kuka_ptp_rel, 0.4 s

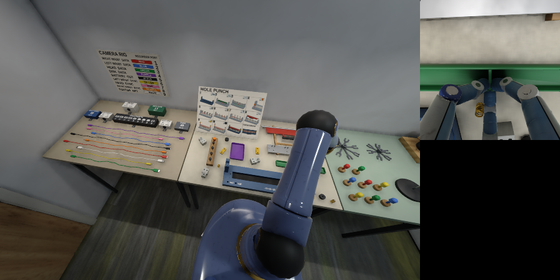R joints 12 59 -31 88 39 45 62, 500 -281 19, -1 0 -100, -51 -86 0, 3, tips 0 -9 146, 8 5 146, -9 5 146. Torso joints 572. Base. Camera 14 164 790, 61 11 -79, 18 -98 0

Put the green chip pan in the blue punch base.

PTP_REL {A1 -0.35, A2 -1.32, A3 -0.57, A4 0.55, A5 -0.56, A6 0.81, A7 0.19}
GRIP(0.0)
SET_thumb({thumb_x 0.0, thumb_y 1.4, thumb_z -1.0})
SET_index({index_x -1.5, index_y -1.3, index_z -1.4})
